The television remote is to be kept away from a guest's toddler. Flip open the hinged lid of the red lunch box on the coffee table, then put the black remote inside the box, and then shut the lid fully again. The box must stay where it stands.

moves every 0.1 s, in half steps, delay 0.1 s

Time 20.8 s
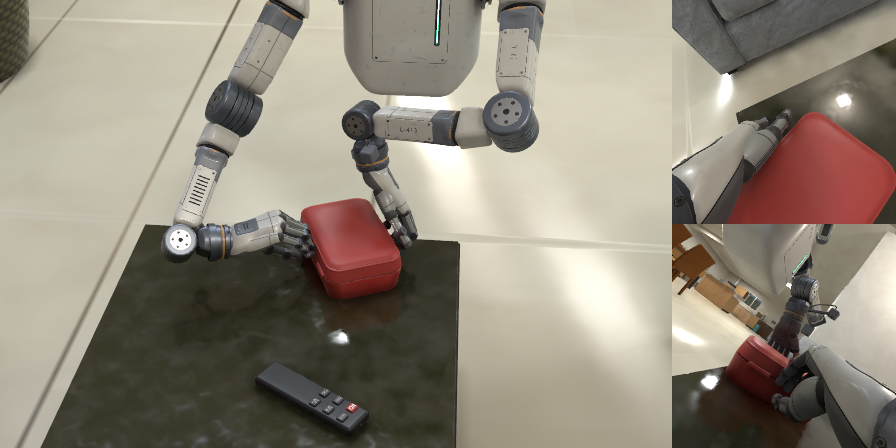C535 R481762605570570517568428517010t515533624i521558624m504558624r488562621l473563610e452708637 L513762610459587474409460510000t564404580i523415607m505416611r486424621l465436610e569698605

Ri501516504m499520505 L468492493474494508500r503513498e470516517
Rm499521505 L469492491481492509500r504512499
Ri502517504 Li500506498r504511500
Rm499521505 Lr504510501
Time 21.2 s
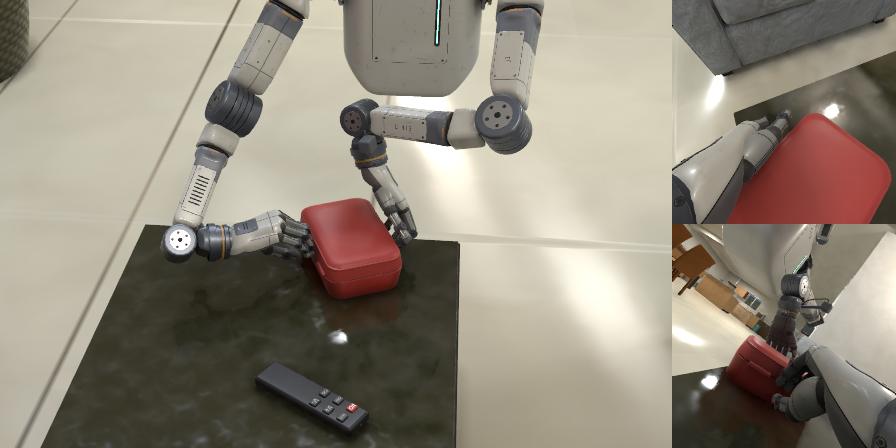C535 R481762606570570517568428517011t515533624i521559625m504559625r488562621l473563610e452708638 L513762611460585465408462513000t564404580i523413607m505416611r488423621l465436610e566701607

hold
Ri502517503 Lr501513499
Ri502518503m499521505 L470492489489496510500e485506509
L470490489485496509500e485512513
R525518507 L470490489481494509500e479514517
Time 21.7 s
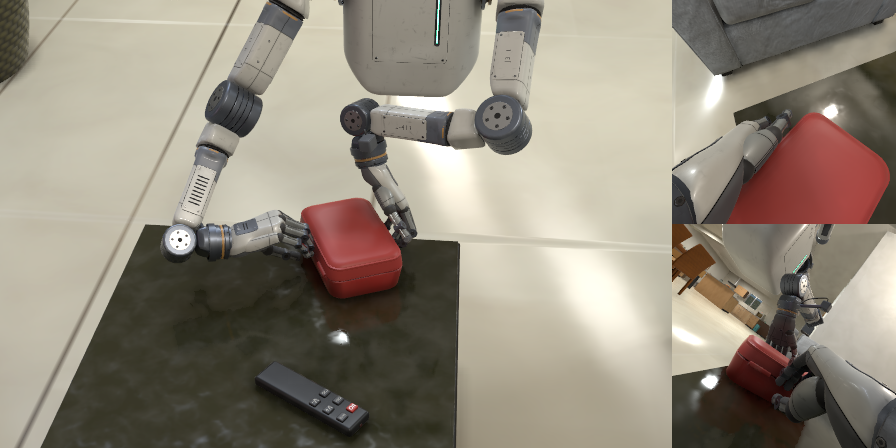C535 R481762605570570517568428517012t515533624i521559625m504560625r488562621l473563610e452708637 L513761611459584464409462514000t564404580i523413607m505416611r488422623l465436610e567701607

Ri502518503m499520506 L469490491476494509500e474514519
Ri502518503 L469492491474494508500r502514498e472516523
Ri502518503 L469494491474494508500r502515498e472516523
Rm500520505 L467494490474496510500e475516522
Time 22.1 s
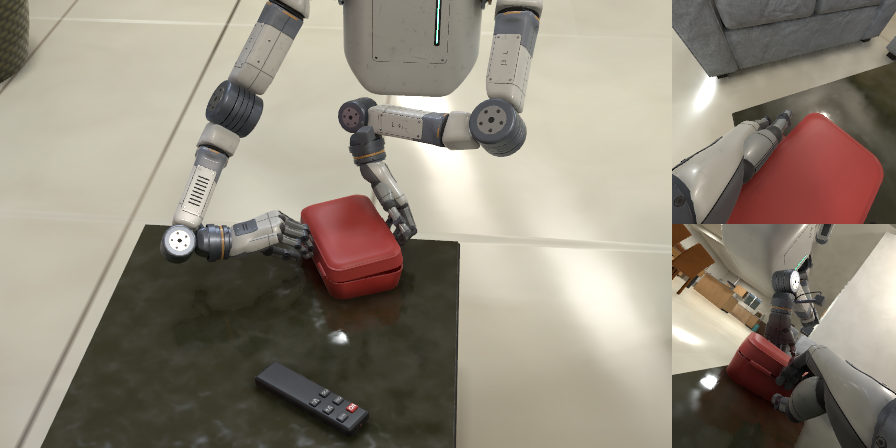C535 R481762605570570516568428517013t515533624i521560625m504561626r488562621l473563610e453708637 L513761611461580455408465517000t564404580i523416606m505415611r487420623l465435610e565704610

Ri502518503 L468494488477496512500e478514519
L468494488484496512500
hold
L470494484490496513500
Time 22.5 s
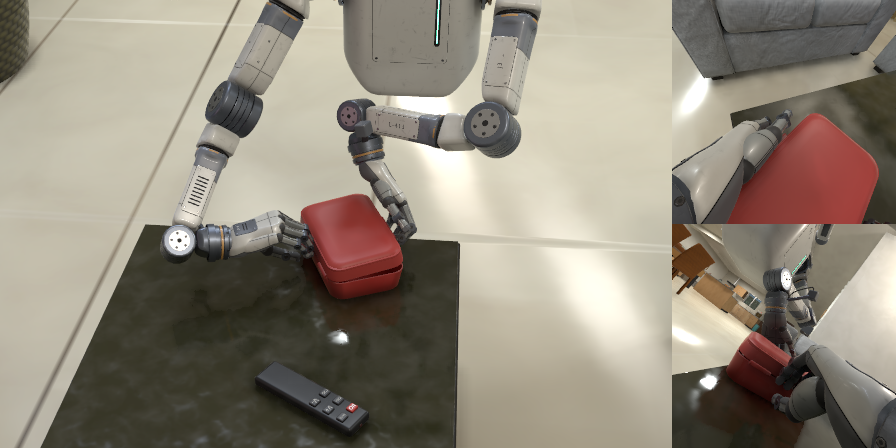C535 R481762605570569516567428517013t515533624i521561625m504561626r488562621l473563610e452708637 L512760612461576448408467521000t564404580i523416606m505415611r487420623l465435610e563707613

hold
R525518509
R520516509i501518503 L475496487
R516514507 L482498487e501508512
R511514505m500518504 L487500490e507514514
R507512503 L493500490e509512510
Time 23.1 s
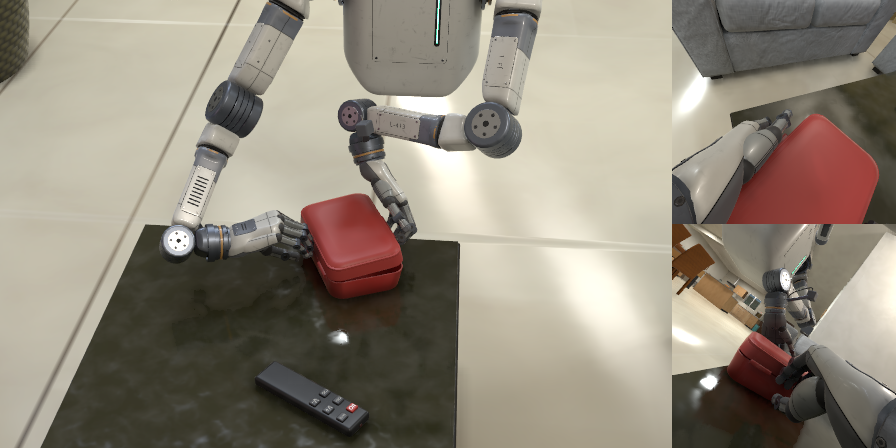C535 R480762605570570517568428516015t515533624i521563626m504563626r488562621l473563610e453708636 L513760612461576448408467521000t564404580i523418606m505415611r487421623l465436610e564708614

R504508502i501514501m500514503 L499500493e507504503
R500504500i501511501m500512503 L504500495496494509500e505498498
R498504499i501508500m500508502 L510500493503484508500r501510499
R496502498i500504500m500505502e507488479 L514500489510472507500r501509499
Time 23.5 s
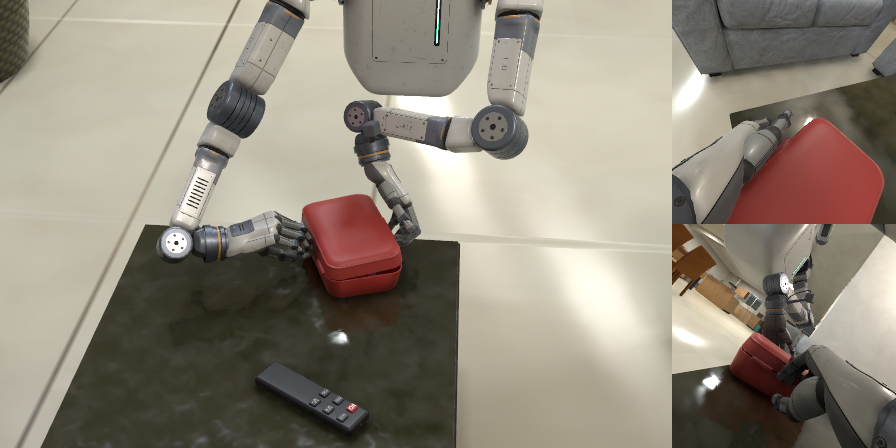C535 R479762605569570518568429517022t515533624i522570627m504570628r488562621l473563610e454706632 L515761612459574446409464520000t564404580i523419605m505416611r489428623l467442609e567709615

Ri500501500m500501501e501490487 L516500488514466508500
R498502499499500502500i500497500m500499501 L518500488515466506500r500503500
Ri500495500m500497500 L520500489515466505500r500503499
Ri499492499m500495499 L522502490515468505500
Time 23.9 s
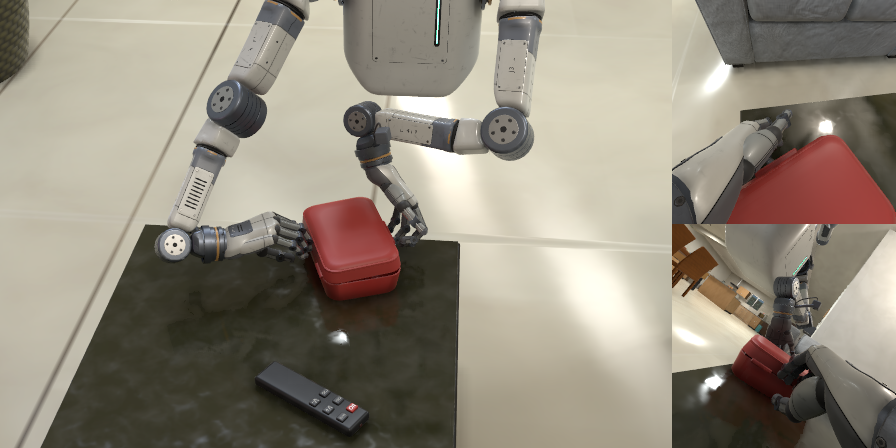C535 R478762605569570518568429517024t515533624i522572627m504571629r488562621l473563610e454704630 L519761609468578445408460496000t564404580i523419605m505416611r489436622l468444609e570710615

Ri499492498m500493497 L514502493509480504500
Ri500494498m500493497
Rm500495498
Rm500497499
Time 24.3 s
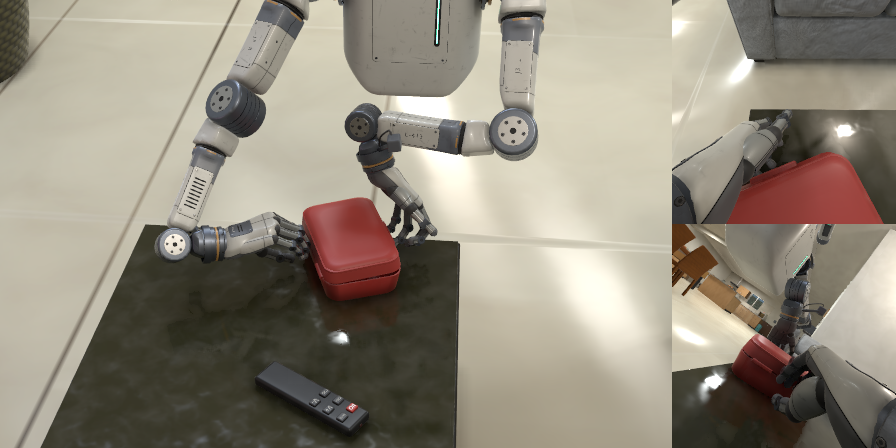C535 R478763605569570518568429517015t515533624i521562625m504564626r488562621l473563610e454704630 L522761608475581447411459479000t564404580i523419605m505416611r489438621l468446608e573711616

R498500499t500493500i500506500m500506499r500506500l500507500 L501500498
R495500496500508504500t500481500i500518500m500518499r500514500l500516500 L500494496500504500500
R490494493500514509500t500471500i500529500m500525500r500529500l499525500 L499488493500506500500e499488487
R485488495500518509500t500472500i500528500m500526500r500525501l498526497e442502571 L499486493500508500500e499484482
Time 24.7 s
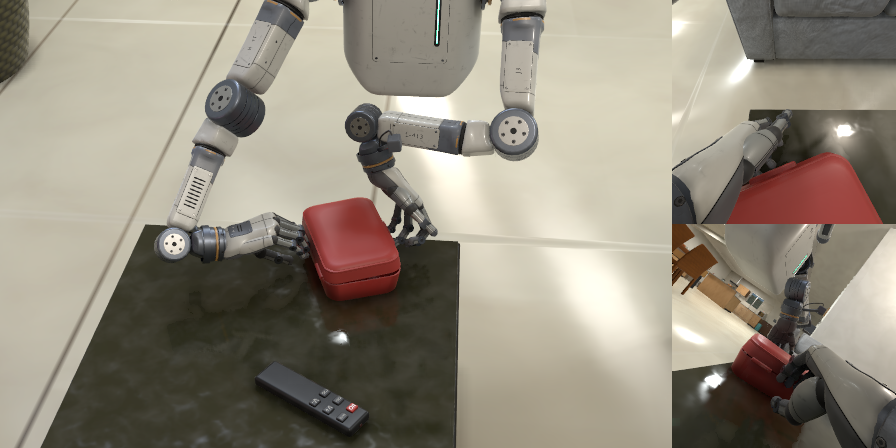C535 R478763605568571517569430516028t515526624i521568625m504569625r488568622l473570610e452705633 L522761608474581447411459480000t564404580i523419605m505416611r489438621l468446608e573710615

R484486491501524512500m500518500r500518500l500517496e451498566 L498484490e501484483
R482484487502530514500i499510500r500509499 L498478490504502502500e501482483
R481482483504532515500 L495470491509500504500e504480480
R482482481506532516500i500501500 L491462490515500506500e504474476
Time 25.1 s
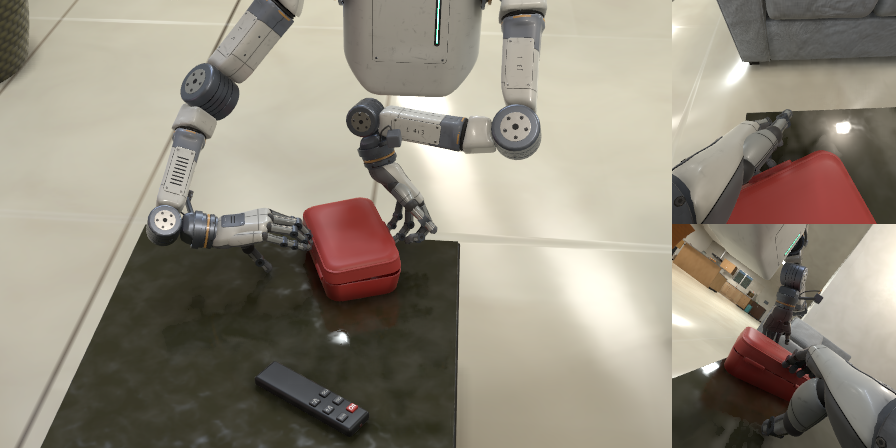C535 R474760602563577506577436502082t515498625i521596626m504595625r488594622l472596607e440704647 L521757606472581449411458483000t564404580i523419605m505416611r489438621l468446608e573707611

R484482477506532516500i500498500 L485454489520500509500e501464468
R486482476506532516500 L479448488526500511500e500452461
R488482473507532514500 L473448488528500510500e496446461
R489482471508532512500 L466450487528500510500e492444464
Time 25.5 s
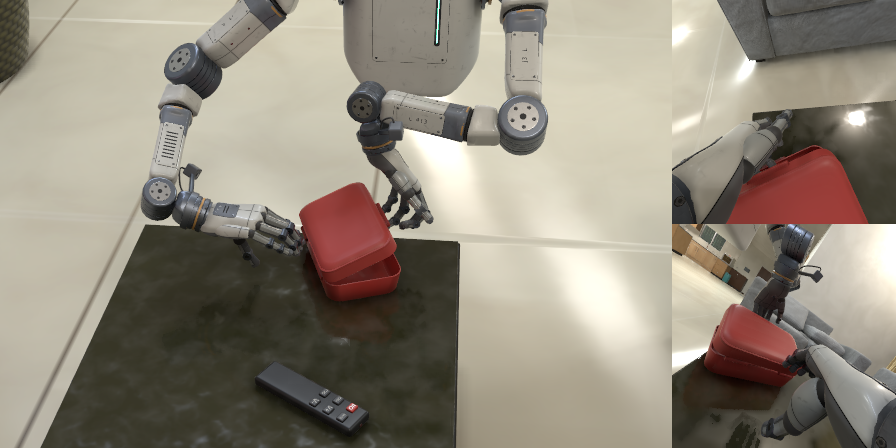C535 R471756598554584497582447480083t515498624i521596626m504596625r487597621l472597606e432699658 L518748604466586461413456477000t564404580i523419605m505416611r489438621l468446608e574699605

R491484470510530513500 L462454487527500512500e488444468
R492486468510532511500 L457458488527502512500e484444471
R494486464510532511500 L454464486524502511500e477446477
R495486463512532512500 L450468484520500509500e471446483
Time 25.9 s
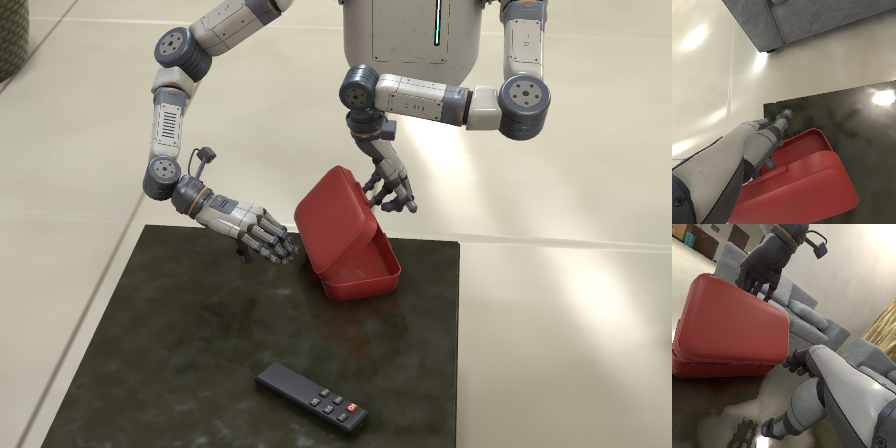C535 R469753591544589492579457457083t515498624i521596626m504596625r488597621l472597606e428694662 L510738602459589480417455468000t564404580i523420605m505416611r489438621l468446608e571687598

R496484461513532510500 L447472485515500506500e459448488
R498486460514530508500 L447478485507500503500e453462497
R499486458514530508500 L449482486
R502486457514532508500 L453486488
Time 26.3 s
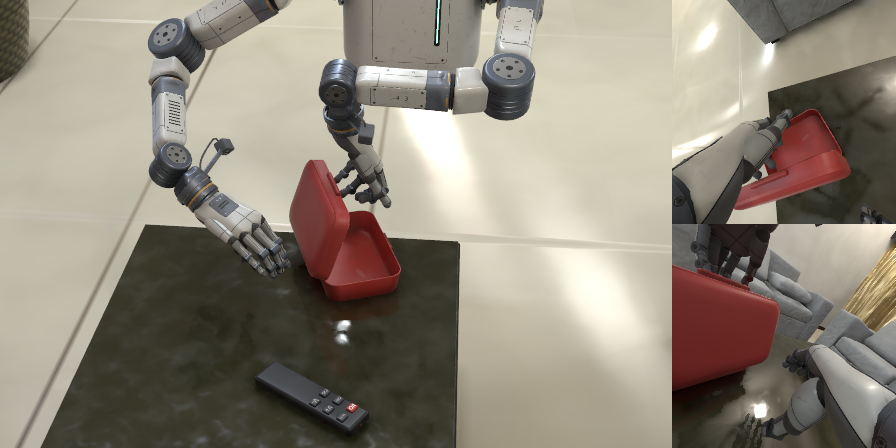C535 R467750583535593492569468435083t515498624i521596626m504596625r488597621l472597606e426689661 L498732599455589490419455463000t564404580i523420605m505416611r489438621l468446608e563676595

R502488457515532506500 L476478494e478470499
R502488455515534505500 L505464502e507462490
R505490454516534503500 L543456506499496502500e545472483
R508490453516532503500 L573454504502492501500e574482480
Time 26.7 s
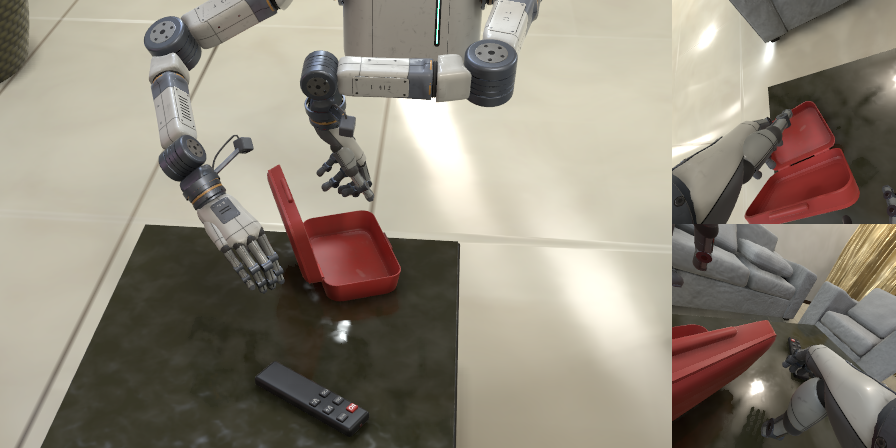C535 R467748573529596495553480418083t515498624i521596626m504596625r488597621l472597606e425686656 L493726598455589490419455463000t564404580i523420605m505416611r489438621l468446608e558671595

R508492453516532503500 L590464494500484500500
R508492453515532500500 L599474485500476500500
R508494453516534498500 L604484478501472498500
R510496454516534498500 L603488476501472498500
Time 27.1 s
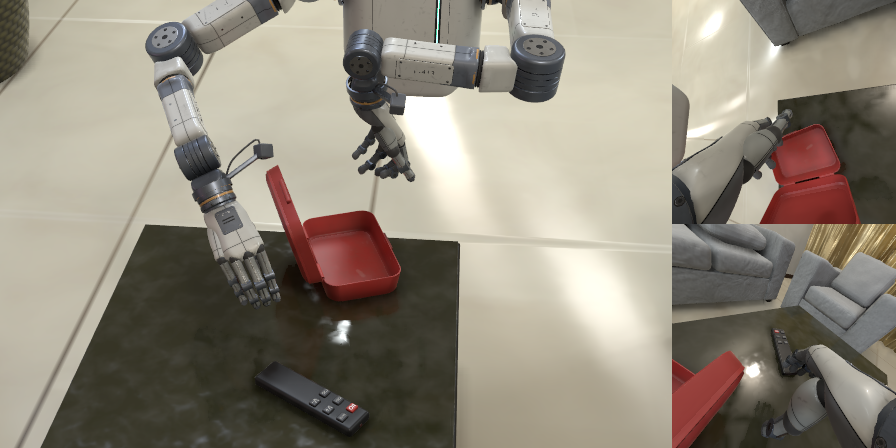C535 R469746563527596501532492406083t515498624i521596626m504596625r488597621l472597606e428686647 L512718597456588484424454453000t564404580i523420605m505416611r489438621l468446608e576668592

R511496450512534499500 L605492475500470500500
R513498451504536500500 L605494476500470500500
R515500452502536501500 L603498476501472498500e595490533
R517500451500536500500 L605500475501472498500
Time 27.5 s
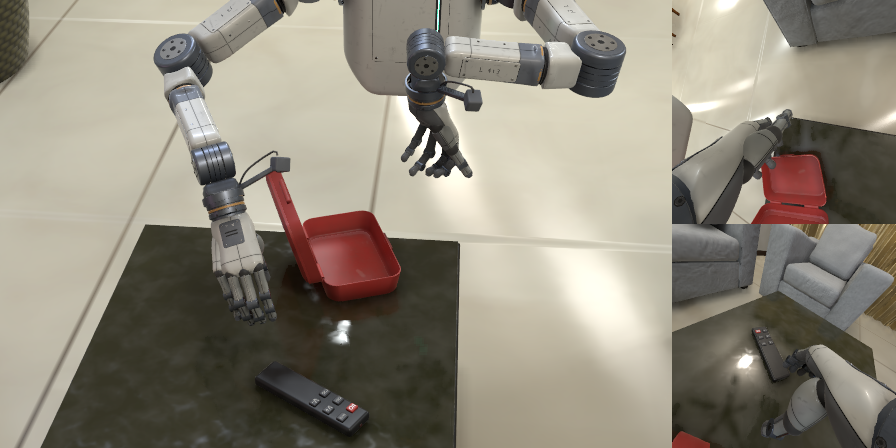C535 R471745553528596502507500400083t515498624i521596626m504596625r488597621l472597606e432688639 L534716591460588475436454438000t564404580i523420605m505416611r489438621l468446608e599668595

R517502451500538500500 L605504475500470500500
R519502452498538499500 L603508476500470500500
R520504454497536501500 L601510475501472498500
R523508453499536502500 L603514476501472498500
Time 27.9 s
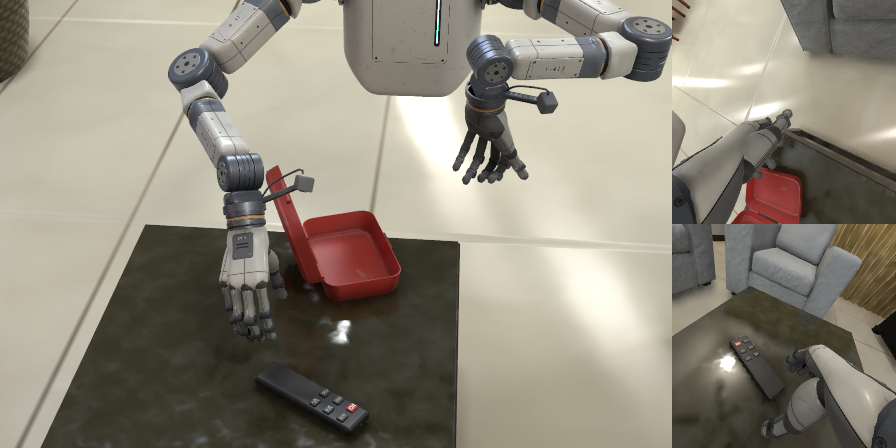C535 R475745542528596495480500402083t515498624i521596626m504596625r488597621l472597606e440691631 L557717585466588467451454426000t564404580i523420605m505416611r489438621l468446608e619666606

R523510453500536500500 L597516478500472500500
R524510456500536500500e558504458 L584516478500476500500
R527512455500538500500 L559512485501484498500
R528514456500536500500 L525506493501492498500
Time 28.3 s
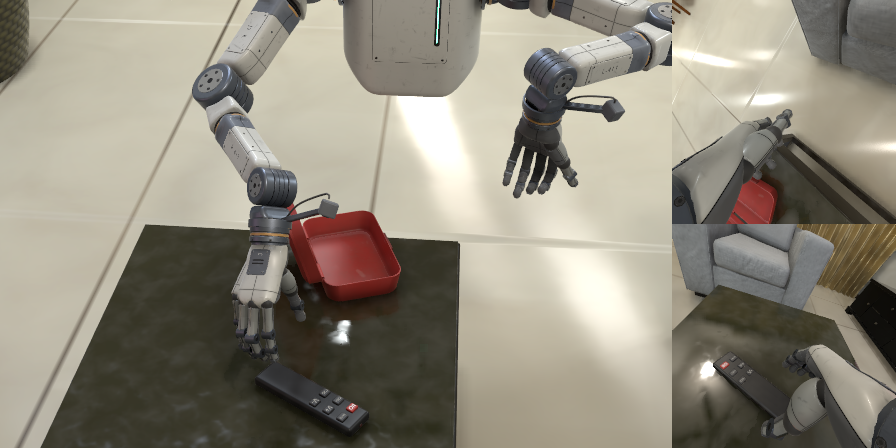C535 R479747531525596488455501411083t515498624i521596626m504596625r488597621l472597606e452694622 L578720580473589462467455417000t564404580i523420605m505416611r489438621l468446608e631666618

R522512470500526500500
R509504489499512502500
hold
hold
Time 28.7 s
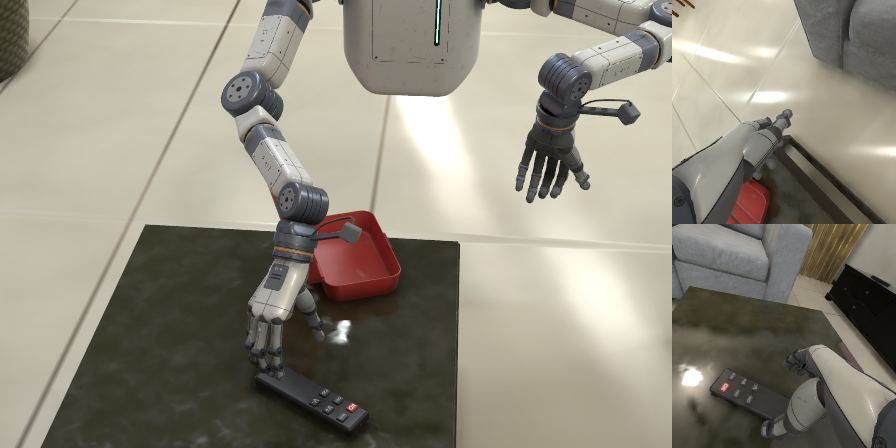C535 R483749525522596483438501421083t515498624i521596626m504596625r488597621l472597606e463694616 L581721579475589461470455416000t564404580i523420605m505416611r489438621l468446608e632666619

R504542500496502498500i500501500r500497500l500498501
R507582499494504499500t500508501i500497500m500498500
R506586501t500503500i500497500 L500500500
R502562501t500510501i500495501m500497500
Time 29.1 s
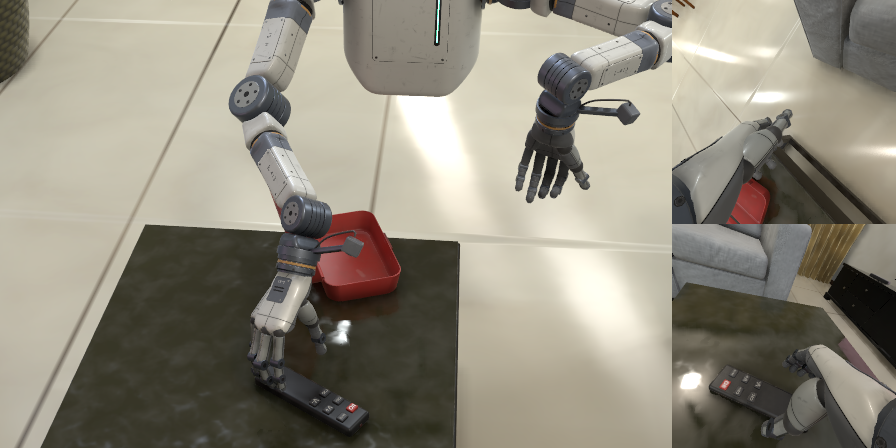C535 R484758524522596481437499422081t515499625i521595626m504595625r488595621l472595607e467696616 L581721579475589461470455416000t564404580i523420605m505416611r489438621l468446608e632666619

R500546500t500498500i500501500m500499500
R499532502t500497499i500501499
R500516500i500501499
hold
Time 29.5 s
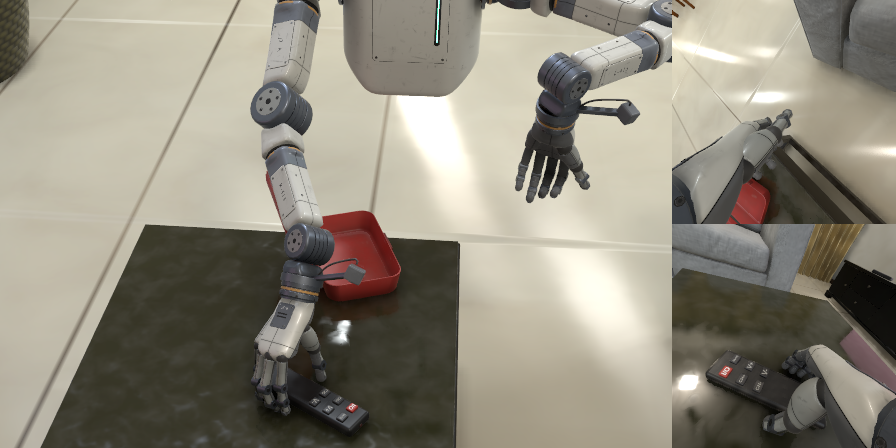C535 R484768524522595480437498422076t515502625i521593626m504593625r488594621l472595607e475698615 L581721579475589461469455416000t564404580i523420605m505416611r489438621l468446608e632666619

hold
Rr500501501
R500508504t500507500i500494500m500495500r500494501l501496502
R500502504
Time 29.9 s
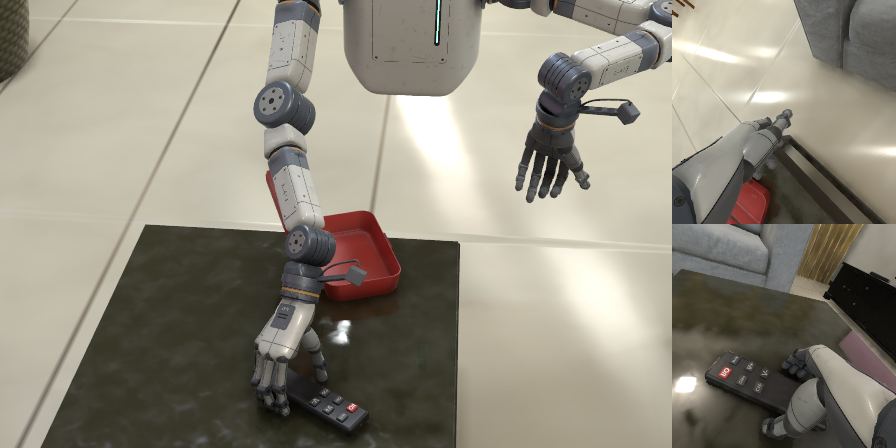C535 R484768523521596479437497423078t515500624i521593625m504592625r488593621l472595607e476698615 L581721579475589461470455416000t564404580i523420605m505416611r489438621l468446608e632666619

R500498504t500507500i500494500m500495500l500496501
R500498504t500506500i500494500m500495500r499495500l500493501
Rt500506500i500494500m500495500r499495500
Rt500505500i500495500m500495500r500495500l500494500
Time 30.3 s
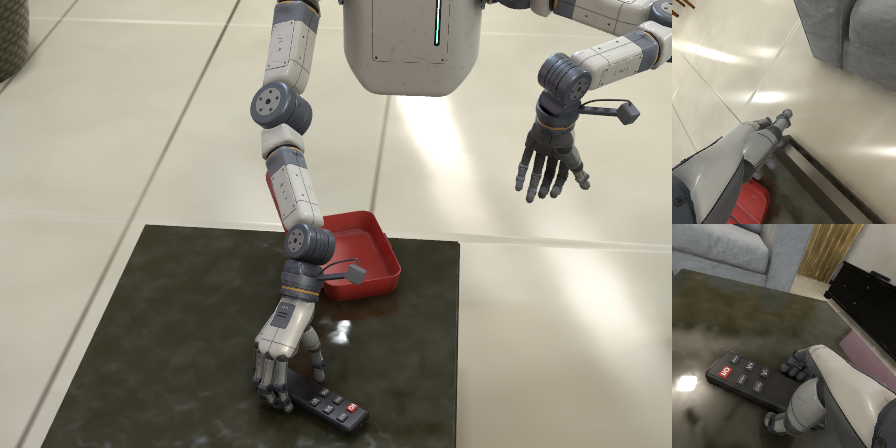C535 R485767524521596480437498423063t515508624i521586625m504587625r488588622l473588609e475698615 L581721579475589461470455416000t564404580i523420605m505416611r489438621l468446608e632666619

Rt500504500i500495500m500495500r500495500l500495500
Rt500504500i500495500m500495500r500495500l500496500
Rt500504500i500495500m500495500r500495500l500495500
Rt500504500i501500500m500495500r500495500l500495500
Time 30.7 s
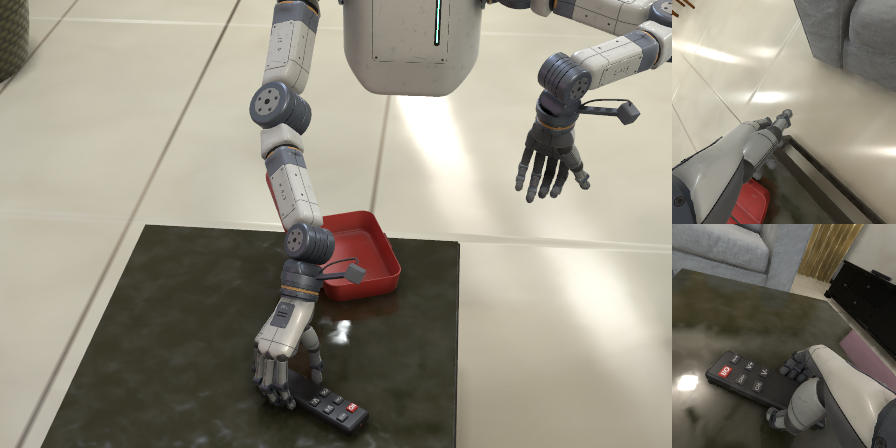C535 R485767524522596480437498423050t515514624i521579625m504580625r488582622l473580609e474698615 L581721579475589461470455416000t564404580i523420605m505416611r489438621l468446608e632666619

Rt500501500i501500500m500501500r500493500
Rt500513499i500494500m500498500l500499500
R500496500t501525495i499487498m500495498r500497500l500499500
R500478500t502533492i499484497m500492498r500496499l500498500
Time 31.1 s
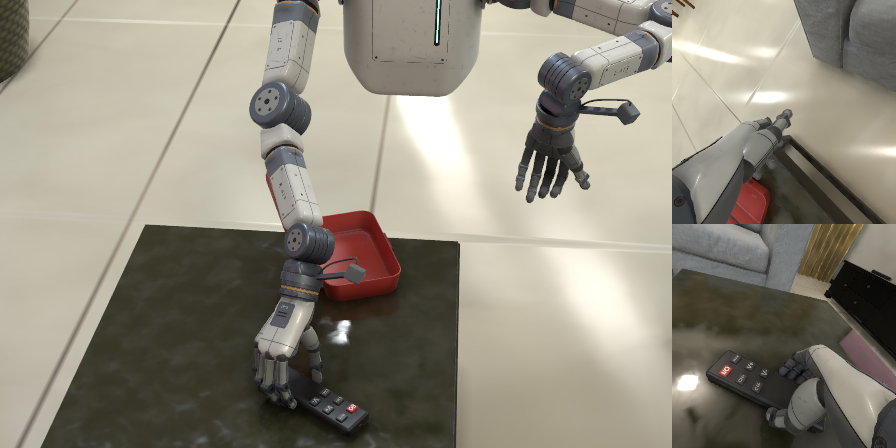C535 R485767524522596480437498423049t516514624i521578625m504579625r488577622l472577609e474698615 L581721579475589461470455416000t564404580i523420605m505416611r489438621l468446608e632666619

R500456500t502531492i499484497r500495499
R502436505501490498500t501532492i500481496m500491498l500497500e441490509
R502430510501480498500
R501454507501484498500
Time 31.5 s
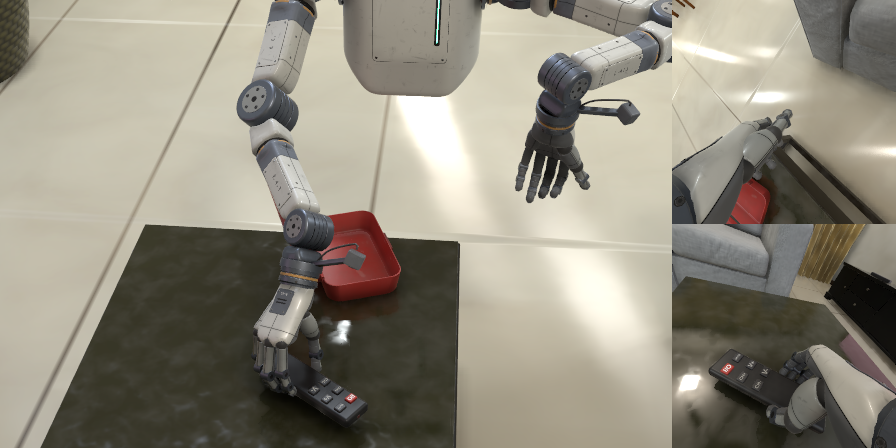C535 R485759525523595481439499421046t516516624i521578625m504577625r487577621l472576609e467697617 L581721579475589461469455416000t564404580i523420605m505416611r489438621l468446608e632666619

hold
R500496500500498500500
hold
hold
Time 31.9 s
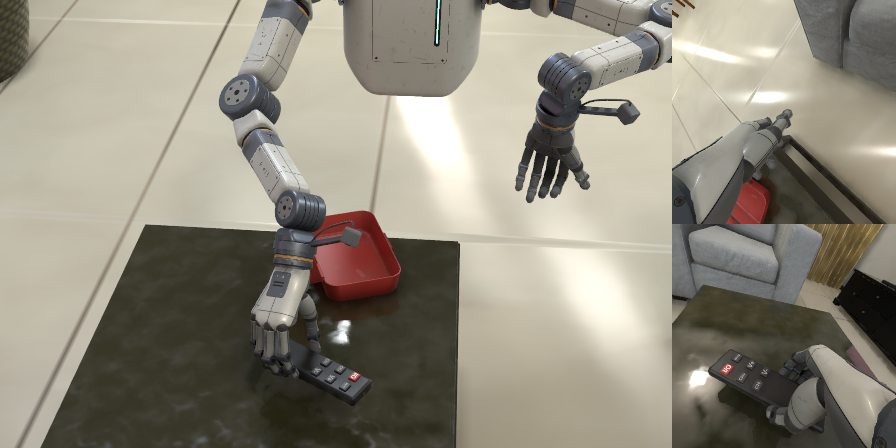C535 R485753526524595483445499417046t516516624i521577625m504577625r487576621l472576609e462696618 L581721579475589461470455416000t564404580i523420605m505416611r489438621l468446608e632666619

R502478505501484498500
R503454512503468499500
R503444517503462499500
R504448519503462499500t499532491l501498500
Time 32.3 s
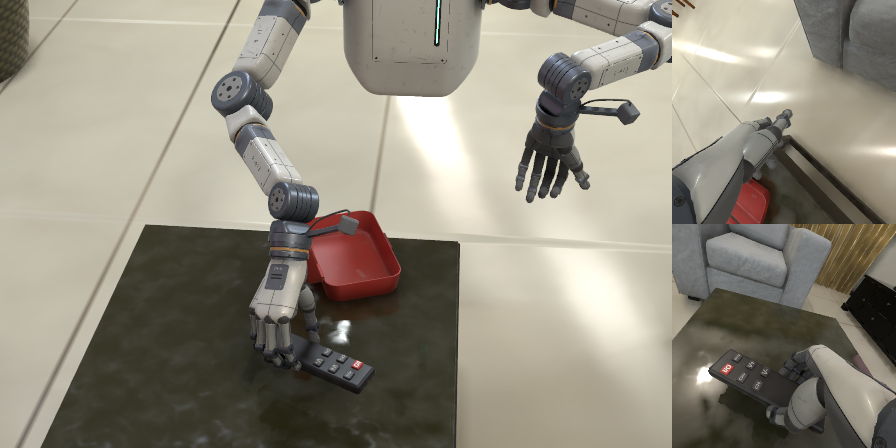C535 R485749528526596487455500411046t516516624i521577625m504577625r487576621l472575609e457694619 L581721579475589461469455416000t564404580i523420605m505416611r489438621l468446608e632666619

R505452522501462498500
R507454525501462498500
R508458527503462499500
R509462528504462500500
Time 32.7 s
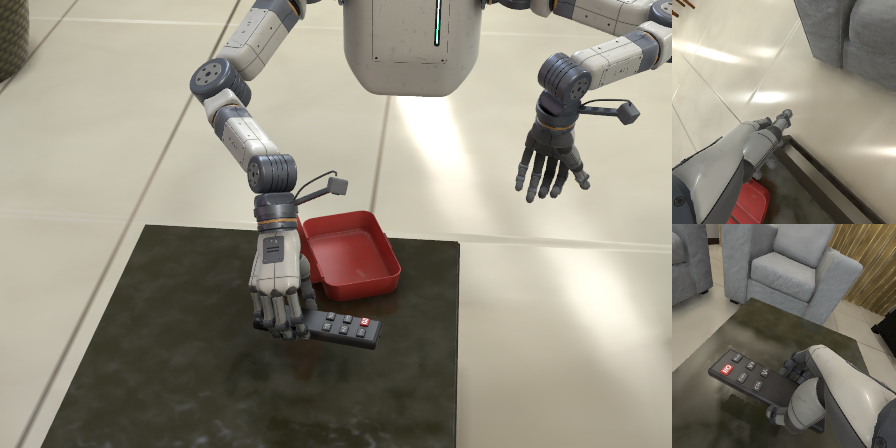C535 R487738533529595496482501402046t516516624i521577625m504577625r487576621l472576609e449690622 L581721579475589461470455416000t564404580i523420605m505416611r489438621l468446608e632666619

R510462531503462499500
R510464533503462499500
R511468535504462500500
R512472538504460500500e485482504
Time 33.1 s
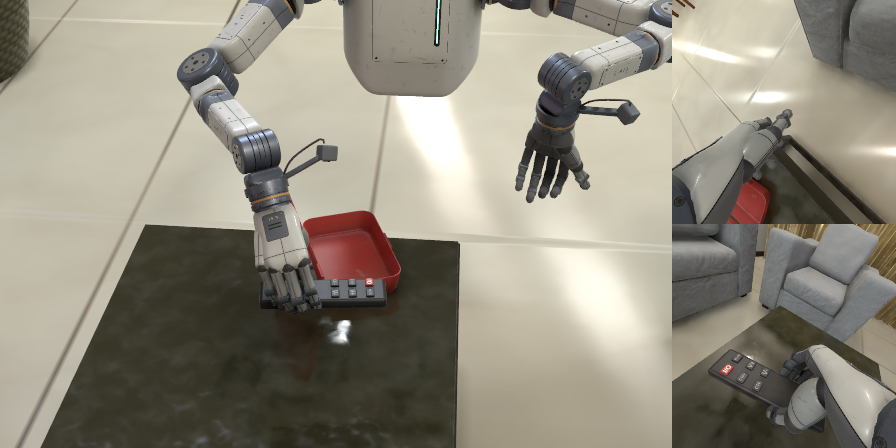C535 R489730540529595506511503401046t516516624i521577625m504577625r487576621l472576609e444686623 L581721579475589461470455416000t564404580i523420605m505416611r489438621l468446608e632666619

R512476538503462499500e488486503
R512476538503462499500e490488502
R513478539503462499500
R513482541504462502500
